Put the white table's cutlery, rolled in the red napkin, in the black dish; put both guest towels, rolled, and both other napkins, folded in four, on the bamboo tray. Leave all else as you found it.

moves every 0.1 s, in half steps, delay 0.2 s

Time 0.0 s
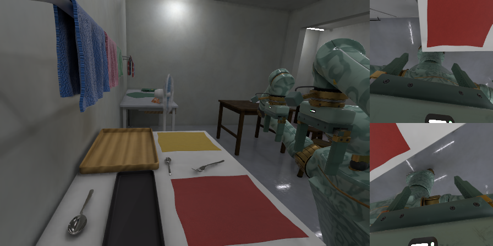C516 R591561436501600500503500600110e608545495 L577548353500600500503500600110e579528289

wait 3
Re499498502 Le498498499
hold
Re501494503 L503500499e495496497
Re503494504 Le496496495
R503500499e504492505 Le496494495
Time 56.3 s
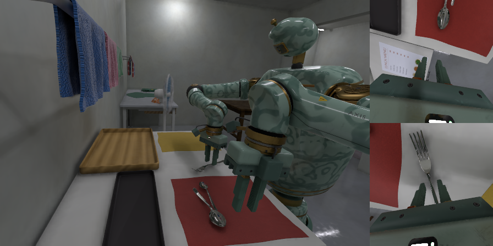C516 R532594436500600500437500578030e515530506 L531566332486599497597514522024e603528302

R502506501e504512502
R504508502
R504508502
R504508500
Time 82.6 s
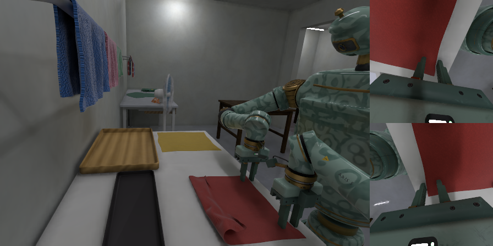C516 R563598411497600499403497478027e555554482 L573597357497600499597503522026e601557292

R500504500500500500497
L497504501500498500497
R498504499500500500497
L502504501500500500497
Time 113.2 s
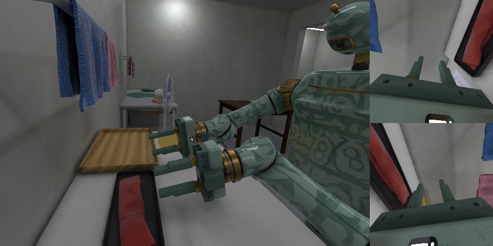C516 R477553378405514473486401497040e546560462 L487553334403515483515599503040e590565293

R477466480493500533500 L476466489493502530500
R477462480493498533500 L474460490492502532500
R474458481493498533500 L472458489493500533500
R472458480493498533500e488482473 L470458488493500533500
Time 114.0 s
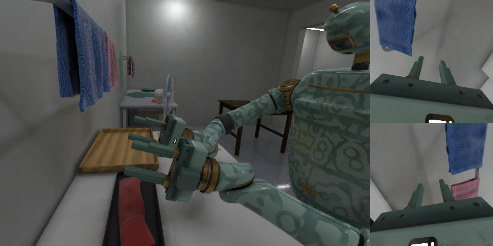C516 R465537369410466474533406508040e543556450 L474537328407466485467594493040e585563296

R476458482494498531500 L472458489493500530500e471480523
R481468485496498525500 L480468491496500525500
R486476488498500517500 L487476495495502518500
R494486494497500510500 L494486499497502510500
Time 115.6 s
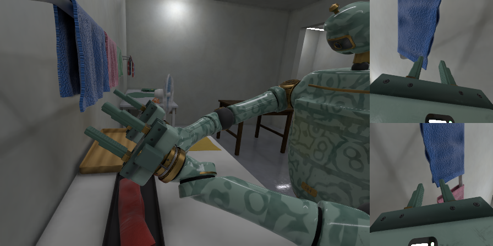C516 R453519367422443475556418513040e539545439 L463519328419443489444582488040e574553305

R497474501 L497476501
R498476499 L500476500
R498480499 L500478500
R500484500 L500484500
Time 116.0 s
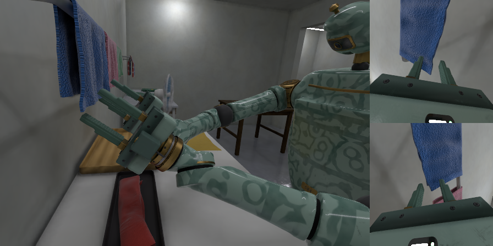C516 R452514367422443475556418513040e539543439 L462514328419443489444582488040e573551304

hold
R502496501
hold
hold
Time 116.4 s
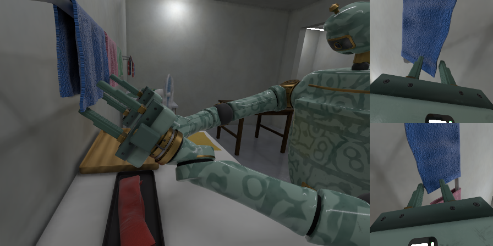C516 R452512367422443475556418513040e538542439 L462512328419443489444582488040e573550304

hold
R502498501500500500497 L500498500500498500497
hold
R502498501500500500497 L502498501500500500497
hold
R500498500500500500497 L503500499500500500497
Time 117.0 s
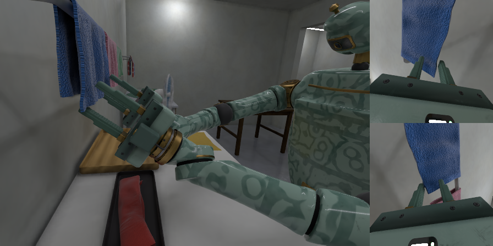C516 R452512367422443475556418513034e538542439 L462512328419443488444582487034e573550305

hold
R503498499500500500497 L502498501500500500497
hold
R502500501500500500497 L502498501500500500497
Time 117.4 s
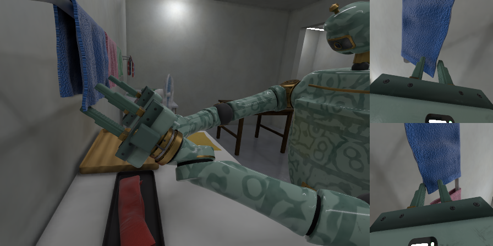C516 R452512367422443475556418513028e538542439 L462512328419443488445582487028e573550305

hold
R502498501500500500497 L502498501500500500497
hold
R502498501500500500497 L501498498499500502497
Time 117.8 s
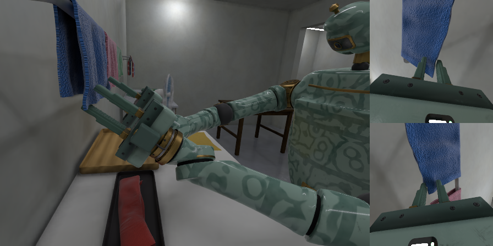C516 R452512367422443475556418513022e538542439 L462512328418443488445582487022e573550305

hold
R500500500500500500497 L502500501500500500497
hold
R503498499500500500497 L502498501500500500497
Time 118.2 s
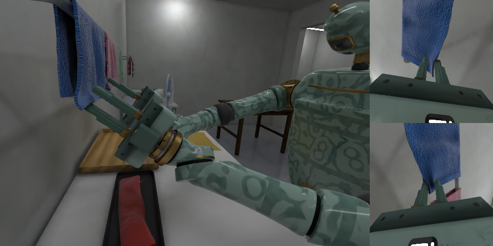C516 R452512367422443475556418513016e538542439 L462512327419443489444582487016e573550305

hold
R502498501500500500497 L502498501500500500497
hold
R502498501499500502497 L502498501500500500497
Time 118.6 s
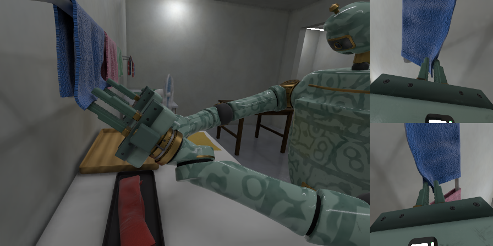C516 R452512367422443475556418513010e538542439 L462512328419443489444582487010e573550305

hold
R503498499500500500497 L501498498500500500497
hold
L502498501
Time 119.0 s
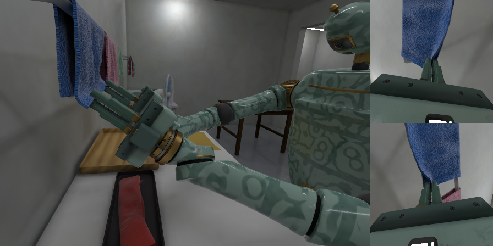C516 R452512367422443475556418513003e538542439 L462512328419443489444582487003e573550305

hold
hold
R500500500500500500507 L502500501500500500507
hold
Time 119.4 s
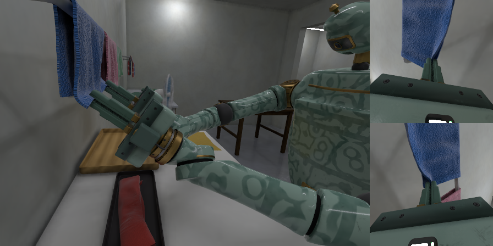C516 R452512367422443475556418513003e538542439 L462512328419443488444582487003e573550305

R502498501 L502498501500500500507
R502498501500500500507
R502498501
hold
hold
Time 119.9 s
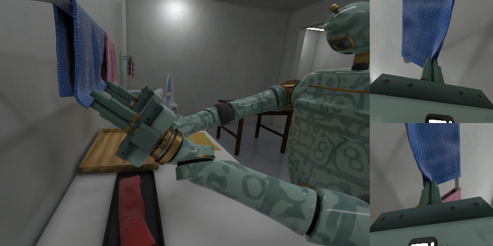C516 R452512367422443475556418513003e538542439 L462512328419443488445582487004e573550305

hold
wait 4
R510496503 L511496501
R520492504 L519494503
R530490507 L529490505
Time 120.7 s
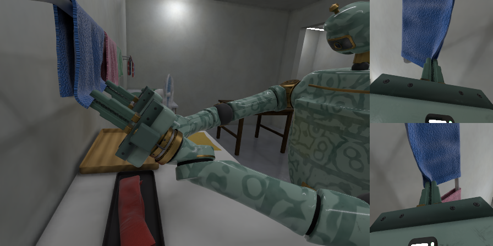C516 R453512367422443475556418513003e538542440 L462512328418443488445582487004e573550304

R537490507e499506531 L538486509
R540488510 L540484510
R543486510500500500500 L542484511500500500500e517508477
R543486510500500496500 L543486510502500496500
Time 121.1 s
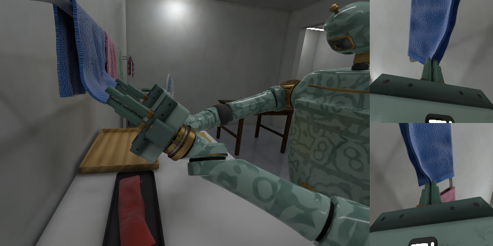C516 R460510369422443475555418513003e538544446 L470510329418443489445582487004e577553300

R544486511502502492500 L544488511502500492500
R547486514502502488500 L546486511504498489500
R549488515503500486500 L547486514505498487500
R549488515503500486500 L547486514503500486500
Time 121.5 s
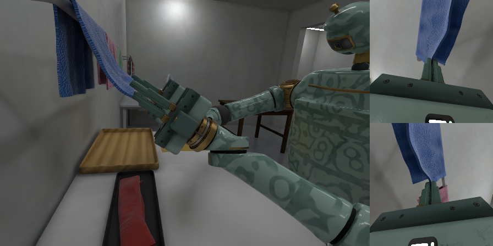C516 R469507371418449475550414511003e539547453 L479507332415449487450586488004e581556296

R549486515501502485500 L547486514504500484500
R550488513502502483500e502504513 L548488512504498484500e507500492
R550488513502502483500e501502510 L547488514504498484500e502500496
R548488517502502483500 L546488516505498482500e500502504
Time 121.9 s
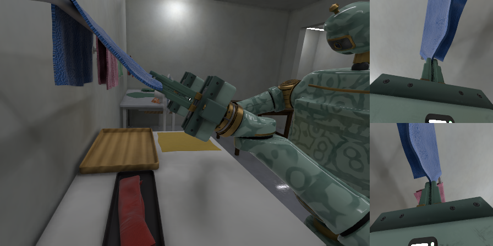C516 R480505375412460474540409509003e540549458 L489505335410459485460591491004e583557293

R545492518503502481500 L546492516506498481500e496506511
R548494517503502479500 L549494518505498478500
R549498515504502477500 L548498517505498478500
R548498517504502475500 L548498517506498476500
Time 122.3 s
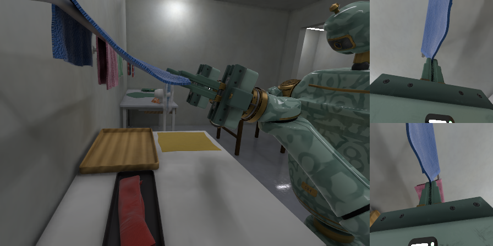C516 R490503378407473474526404506003e541551458 L500503338405474483474596494004e583558295

R548500517504502475500 L549498520506498476500
R549498518504502475500 L549498520506498476500
R547500519504502475500e511518447 L548498517506498476500e478510565
R540498515504502480500e510514448 L541498513504498480500
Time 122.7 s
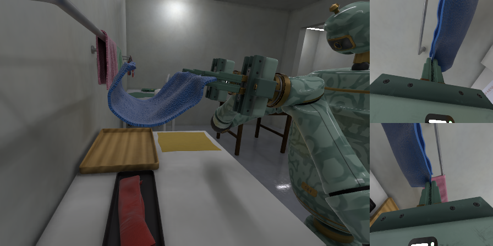C516 R501503382404492473508400502003e543555451 L510503342402492482492600498004e579561305

R529498509503502486500e511512456 L528498511503498486500
R513500505 L513500505
R504500502 L504498500501500498500
hold
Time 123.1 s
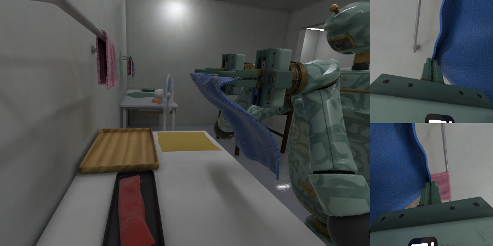C516 R507503385403503474497400499003e545558442 L516503345402503481503600501004e576562316

L500498500
hold
hold
hold
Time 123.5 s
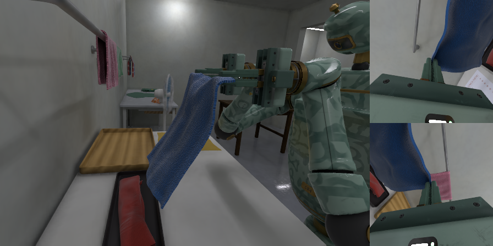C516 R507503385403503474497400499003e545558442 L516503345402503481503600501003e576562316

hold
hold
hold
hold
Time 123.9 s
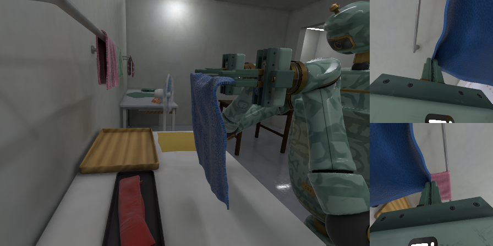C516 R507503385403503474497400499003e545558442 L516503345402503481503600501003e576562316

hold
hold
hold
hold
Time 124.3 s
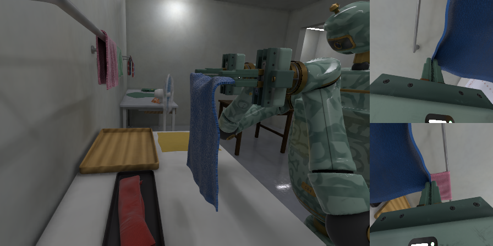C516 R507503385403503474497400499003e545558442 L516503345402503481503600501003e576562316

hold
hold
hold
hold
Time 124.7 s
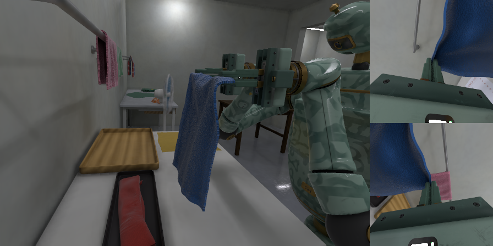C516 R507503385403503474497400499003e545558442 L516503345402503481503600501003e576562316

hold
hold
hold
hold
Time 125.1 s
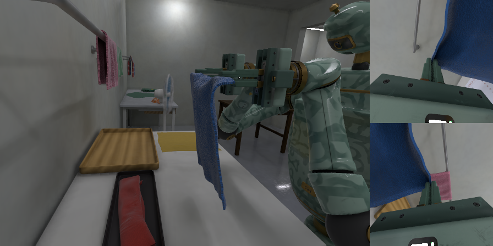C516 R507503385403503474497400499003e545558442 L516503345402503481503600501003e576562316

hold
hold
hold
hold
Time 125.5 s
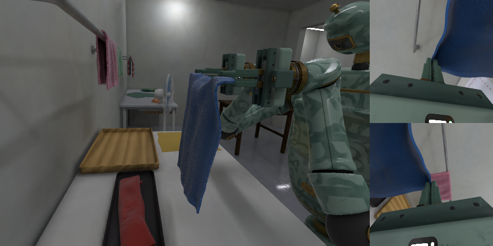C516 R507503385403503474497400499003e545558442 L516503345402503481503600501003e576562316

hold
hold
hold
hold
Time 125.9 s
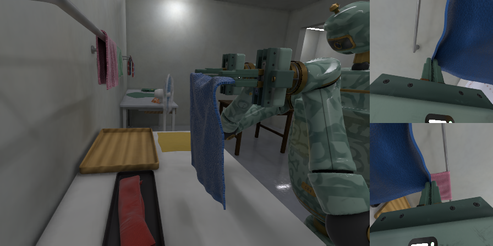C516 R507503385403503474497400499003e545558442 L516503345402503481503600501003e576562316

hold
hold
hold
hold
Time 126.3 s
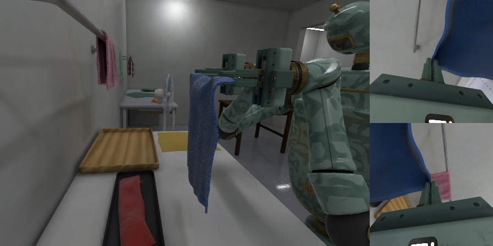C516 R507503385403503474497400499003e545558442 L516503345402503481503600501003e576562316

hold
hold
hold
hold
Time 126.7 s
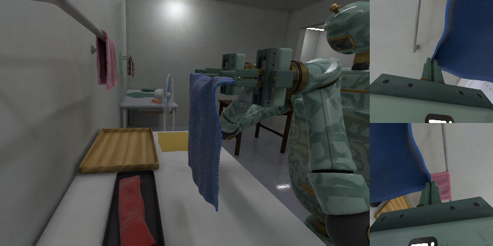C516 R507503385403503474497400499003e545558442 L516503345402503481503600501003e576562316

hold
hold
hold
hold
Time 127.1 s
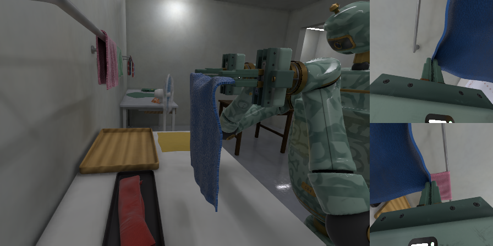C516 R507503385403503474497400499003e545558442 L516503345402503481503600501003e576562316

hold
hold
hold
hold
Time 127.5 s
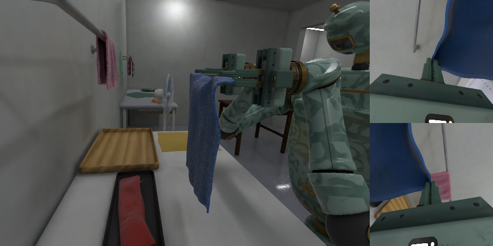C516 R507503385403503474497400499003e545558442 L516503345402503481503600501003e576562316

hold
hold
hold
hold
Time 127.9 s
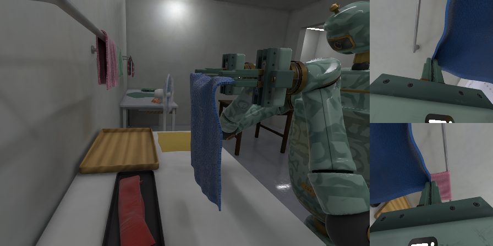C516 R507503385403503474497400499003e545558442 L516503345402503481503600501003e576562316

hold
hold
hold
hold
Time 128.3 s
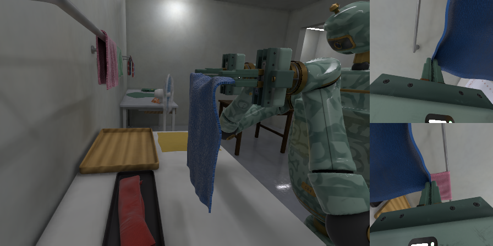C516 R507503385403503474497400499003e545558442 L516503345402503481503600501003e576562316

hold
hold
hold
hold
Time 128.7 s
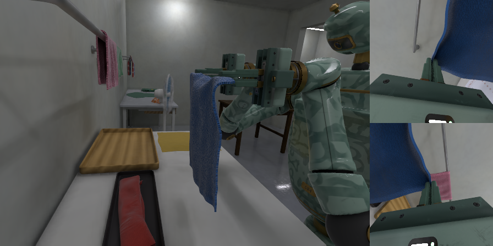C516 R507503385403503474497400499003e545558442 L516503345402503481503600501003e576562316

hold
hold
hold
hold
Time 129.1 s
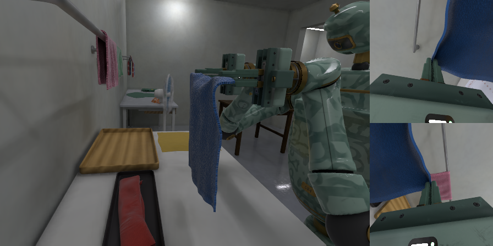C516 R507503385403503474497400499003e545558442 L516503345402503481503600501003e576562316

hold
Le498496495
Le494478469
Le492456443
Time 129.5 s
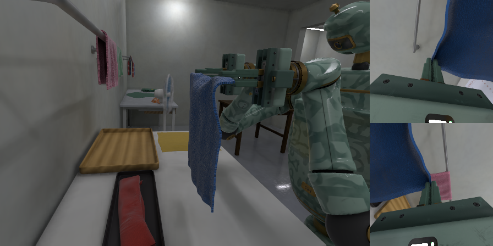C516 R507503385403503474497400499003e545558442 L516503345402503481503600501003e576562315

Le493444433
Le495436434
Le497434439
Le499428443
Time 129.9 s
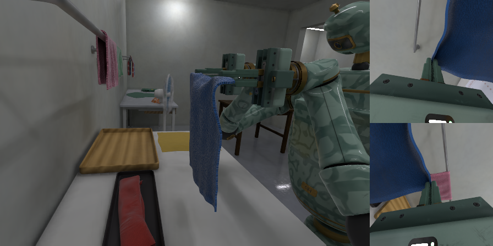C516 R507503385403503474497400499003e545558442 L516503345402503481503600501003e575551302

Le503424449
L501498498e507420454
Le509416459
Le511416463
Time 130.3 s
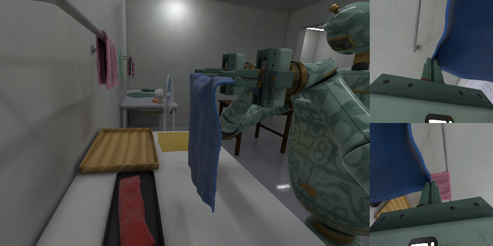C516 R507503385403503474497400499003e545558442 L516503345402503481503600501003e575535291

Le513416473
Re489480517 L501500498501500498500e510442485
Re474456538 Le506476494
R502498501e469440549
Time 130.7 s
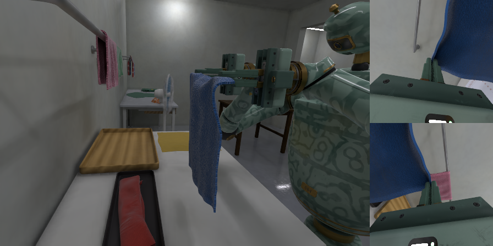C516 R507503385403503474497400499003e544556443 L516503345402503481503600501003e578519285

R500498500e470434550
Re474430547 L502498501
Re480426546
Re484422542
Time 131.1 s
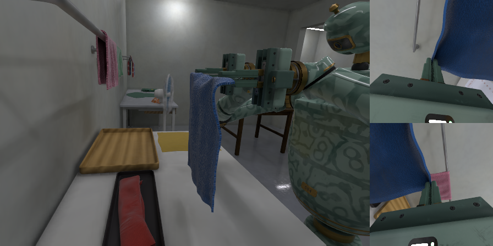C516 R507503385403503475497400499003e537542454 L516503345402504481504600501003e578518285

Re490418540
R499500502500500496500e494428531 L499500502501500498500
R494504503500500491500e499460515 L494504503501500494500
R485512506503500486500 L486512504502498488500
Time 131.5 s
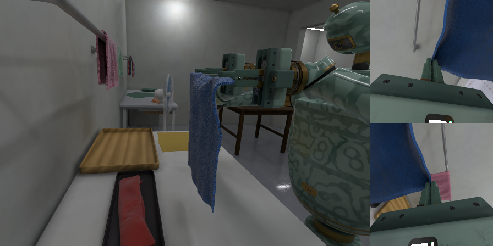C516 R507503385403504475496400499003e535526462 L516503345402504481504600501003e578518285

R477516508504500480500 L478518506504498480500
R475520509506502476500 L474520511504498475500
R475522509506502476500 L474520511504498475500
R474522511505502473500 L475522509505498473500
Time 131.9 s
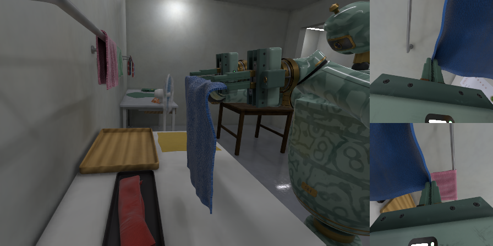C516 R503507386405518476482402496003e535524464 L512507346404518480518598504003e575517288

R474522511505502473500e501484507 L475522509505498473500
R475522509507502474500e500474512 L476522510507498474500
R477522508506502476500 L479524509506498476500
R483524507506500476500 L483526507505500478500
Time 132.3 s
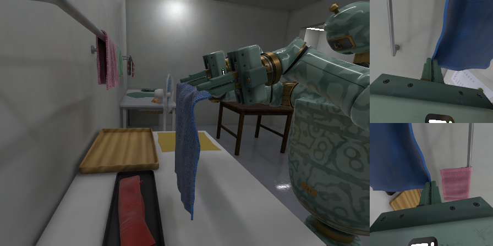C516 R497512388410537479464407492003e535521465 L506512348410538480537593509003e572515293

R488530505505500478500 L488528505505500478500
R492534502504500480500 L492532502504500480500
R496536500503500481500 L496536500503500481500
R500538500503500481500 L500538500503500481500
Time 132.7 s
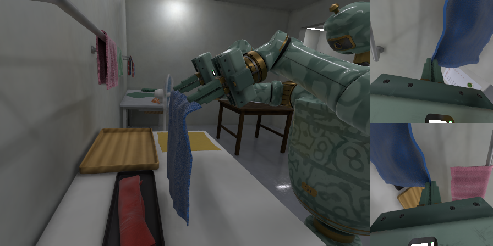C516 R493519389417553481449415488003e535520465 L502519349417553481552585512003e571515295

R504536500503500481500 L506536501503500481500
R510532503504500484500 L511532501504500484500
R516530504503500486500 L516528504503500486500
R522528505502500488500 L522526505502500488500e504490493
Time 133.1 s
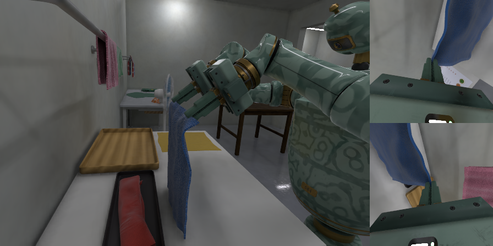C516 R494527389425564483438423486003e535521465 L503527349425564483562577514003e570517296

R527526505503500490500 L527526505503500490500e506490489
R528524506503502490500 L528526504503500490500
R527524505503500490500 L527524505501500489500
R524522506501500489500 L526522507501500489500
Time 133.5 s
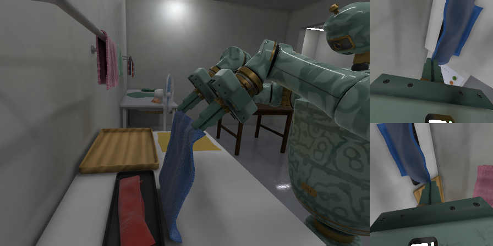C516 R499533390430570484432429484003e535522466 L508533350430570484568571516003e571516294

R520518504500500491500 L522518505502500492500
R514510503 L515510501
R509504500501500498500 L506504501501500498500
L502500501
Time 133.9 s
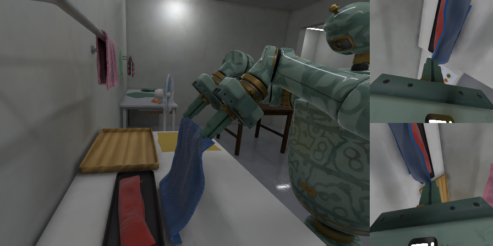C516 R503537392434574485428433484003e535522468 L512537351434574485572567516003e572516293

hold
hold
hold
hold
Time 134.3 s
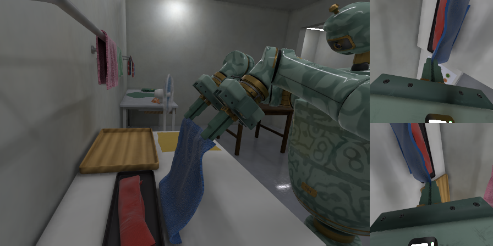C516 R503537392435574485428433484003e535521468 L512537351435574485572567517003e572516293

hold
hold
hold
hold
